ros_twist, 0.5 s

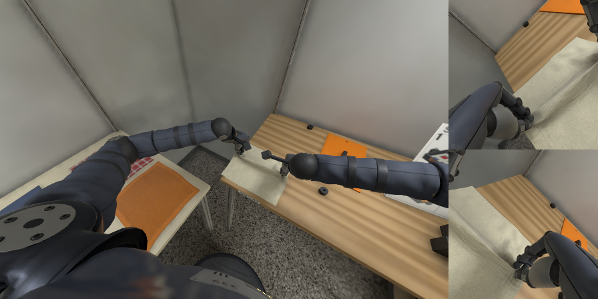R 515 -88 52, 0 0 -100, 100 -9 0, 0, tips 15 40 125, 24 51 126, 7 51 126, -10 42 56, -22 42 51. L 567 112 52, 1 0 -100, -92 40 -1, 0, tips 14 -40 125, 24 -46 124, 6 -52 126, -10 -42 56, -22 -42 51. Base. Head 20 49. Camera 123 27 572, 62 23 -75, 34 -94 0

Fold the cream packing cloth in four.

right_twist: {linear: {x: 0.002, y: -0.001, z: 0.020}, angular: {x: 0.00, y: 0.00, z: 0.00}}
right_gripper: {position: 0.000}
right_thumb: {thumb_x: 0.000, thumb_y: 0.000, thumb_z: 0.000}
right_index: {index_x: 0.000, index_y: 0.000, index_z: 0.000}
right_middle: {middle_x: 0.000, middle_y: 0.000, middle_z: 0.000}
right_ring: {ring_x: 0.000, ring_y: 0.003, ring_z: -0.001}
right_little: {little_x: 0.000, little_y: 0.000, little_z: 0.000}
left_twist: {linear: {x: 0.001, y: 0.000, z: 0.019}, angular: {x: 0.00, y: 0.00, z: 0.00}}
left_gripper: {position: 0.000}
left_thumb: {thumb_x: 0.000, thumb_y: 0.000, thumb_z: 0.000}
left_index: {index_x: 0.000, index_y: 0.000, index_z: 0.000}
left_middle: {middle_x: 0.000, middle_y: 0.000, middle_z: 0.000}
left_ring: {ring_x: 0.000, ring_y: 0.000, ring_z: 0.000}
left_little: {little_x: 0.000, little_y: 0.000, little_z: 0.000}
cmd_vel: {linear: {x: 0.000, y: 0.000}, angular: {z: 0.000}}
head: {pan: 0.00, tilt: 0.00}
